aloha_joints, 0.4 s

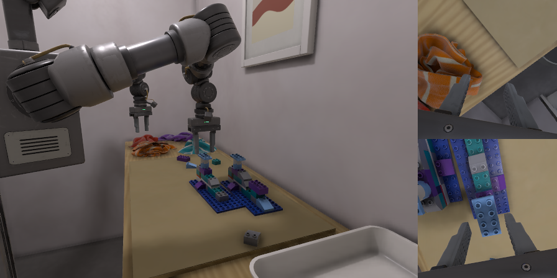R joints 114 21 -115 102 -70 18 95, 528 -170 149, 0 0 -100, -96 27 0, 50. L joints 124 41 -127 109 -69 19 -100, 501 329 167, 0 0 -100, -96 -28 0, 50. Torso joints 658. Base. Camera 23 -813 361, 62 76 -20, 77 -63 -1
[2.165, 0.709, -2.222, 1.911, -1.200, 0.335, -1.739, 0.45, 1.985, 0.363, -2.006, 1.776, -1.221, 0.318, 1.659, 0.45, 0.658, 0.000, 0.000, 0.000]

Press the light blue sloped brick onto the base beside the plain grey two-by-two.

[2.164, 0.708, -2.221, 1.913, -1.199, 0.333, -1.736, 0.45, 1.978, 0.146, -2.051, 1.545, -1.165, 0.416, 1.342, 0.45, 0.659, 0.000, 0.000, 0.000]
